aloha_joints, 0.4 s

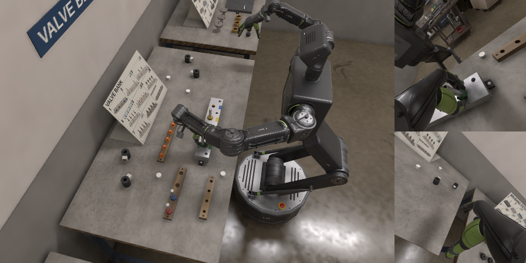R joints 107 105 -77 118 -89 82 -167, 335 -472 218, -1 0 -100, 100 0 -1, 96, tips 15 -12 123, 23 106 124, 6 106 125, -10 40 66, -21 39 60. L joints 97 36 -108 72 123 -108 -141, 451 254 66, 0 0 -100, 100 7 0, 22, tips 14 -27 124, 24 -64 125, 6 -66 126, -10 -43 56, -22 -42 51. Torso joints 352. Base. Camera 281 1034 1212, 15 -59 -80, -97 -24 -1
[1.692, 0.635, -1.885, 1.257, 2.144, -1.881, -2.458, 0.23, 0.014, -0.027, 0.124, 0.024, -0.064, 0.125, 0.006, -0.066, 0.126, -0.010, -0.043, 0.056, -0.022, -0.042, 0.051, 1.868, 1.837, -1.348, 2.055, -1.547, 1.436, -2.918, 1.00, 0.015, -0.012, 0.123, 0.023, 0.106, 0.124, 0.006, 0.106, 0.125, -0.010, 0.040, 0.066, -0.021, 0.039, 0.060, 0.352, 0.000, 0.000, 0.000]

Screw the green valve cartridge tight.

[1.691, 0.710, -1.876, 1.270, 2.242, -1.765, -2.203, 0.41, 0.014, -0.020, 0.124, 0.023, -0.076, 0.125, 0.006, -0.074, 0.126, -0.010, -0.040, 0.060, -0.022, -0.041, 0.053, 1.868, 1.837, -1.348, 2.056, -1.547, 1.437, -2.917, 1.00, 0.015, -0.012, 0.123, 0.023, 0.106, 0.124, 0.005, 0.106, 0.125, -0.010, 0.040, 0.066, -0.021, 0.039, 0.060, 0.352, 0.000, 0.000, 0.000]
